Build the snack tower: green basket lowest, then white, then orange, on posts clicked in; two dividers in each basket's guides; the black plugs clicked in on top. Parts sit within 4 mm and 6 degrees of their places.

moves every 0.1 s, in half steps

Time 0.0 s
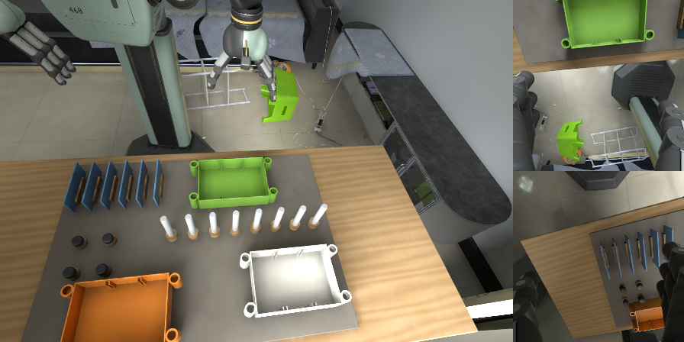C555 R382590373500600500600500496126t500425645i523574647m500574647r477574647e313507407 L495596379500600500400500505126t500576645i523426647m500426647r477426647e514512452

R498498504 L498498504
B501503501
B505510503
R500500500 B510520507
B514530510
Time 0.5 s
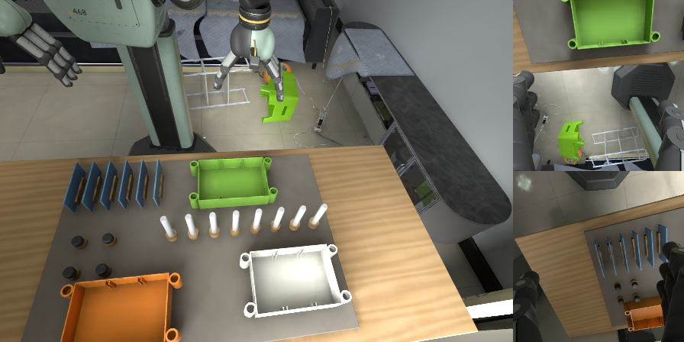C555 R386590371500600500600500497126t500425645i523574647m500574647r477574647e318507404 L499595378500600500400500504126t500576645i523426647m500426647r477426647e518512451

B518540513
L507502500 B522547515
B524553517
B525556518
B526559519
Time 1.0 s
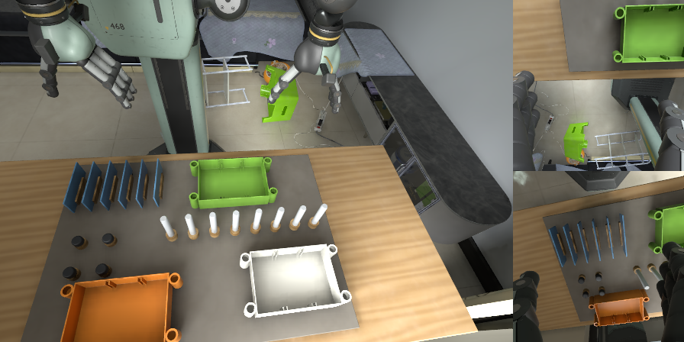C555 R419591358500600500600500503126t500425645i523574647m500574647r477574647e348507387 L532596371500600500400500498126t500576645i523426647m500426647r477426647e545512445

B528560520
B527559520
B525555518
B523551517
B520544515
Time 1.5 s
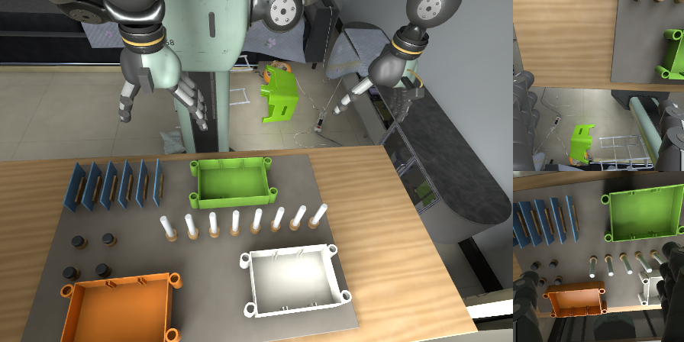C555 R462591344499600500599501510126t500425645i523574647m500574647r477574647e385507369 L573596366499600500400500490126t500576645i523426647m500426647r477426647e577512441

B517536512
B513527509
B508518506
hold
hold
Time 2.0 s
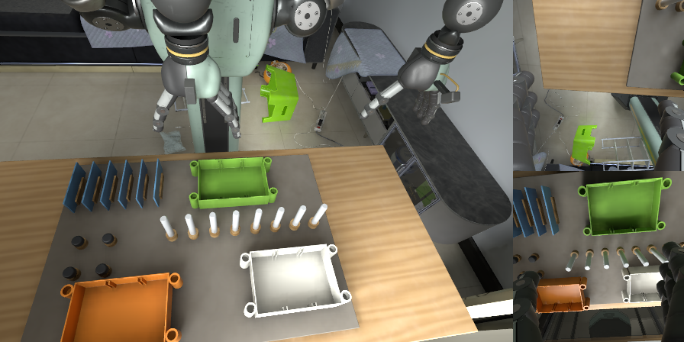C555 R475591340499600500599501513126t500425645i523574647m500574647r477574647e401507362 L586596365500600500401500488126t500576645i523426647m500426647r477426647e591512440

hold
hold
hold
hold
hold
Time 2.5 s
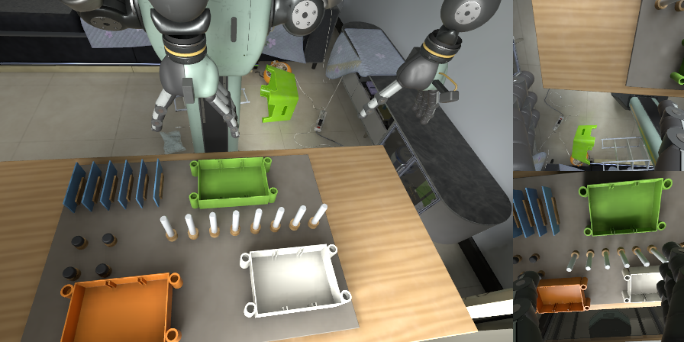C555 R474591340500600500599500513126t500425645i523574647m500574647r477574647e401507362 L585596365500600500401500488126t500576645i523426647m500426647r477426647e591512440

hold
hold
hold
hold
R499494502e503494500 L499494502e501494496
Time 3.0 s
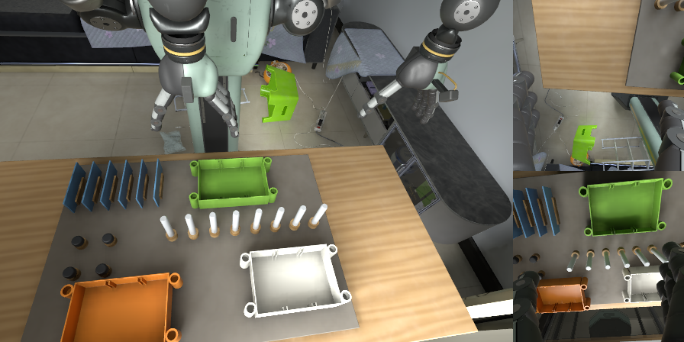C555 R474590340500600500599500513126t500425645i523574647m500574647r477574647e401507362 L585596365500600500401500488126t500576645i523426647m500426647r477426647e591512440

R499482502e503484500 L499482502e500482497
R498468503e501470498 L498466503e500468497
R498456503e501460498 L498454503e500458497
R496448502e502456501 L496448502e497454498
R496450502e503456502 L497450500e497456498
